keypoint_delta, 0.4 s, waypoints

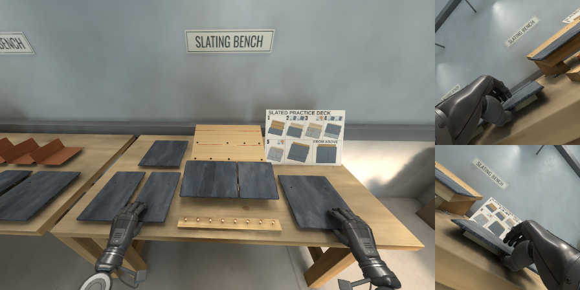R 411 521 286, 3 55 84, 2 -84 55, 26, tips 15 26 125, 21 66 126, 4 67 125, -12 68 122, -28 69 109. L -283 521 314, 3 54 84, -2 84 -54, 26, tips 15 -25 125, 21 -67 125, 4 -67 125, -12 -68 122, -28 -69 109. Base. Head 3 28. Camera 1331, 0 56 83, 100 1 0

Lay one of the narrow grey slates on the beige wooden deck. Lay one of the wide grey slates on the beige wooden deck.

R500499501500496502499505497t500501500i500494500m500495500r500495500l500495500 L500499500499495503499504498t500499500i500505500m500505500r500505500l500505500 B500500500
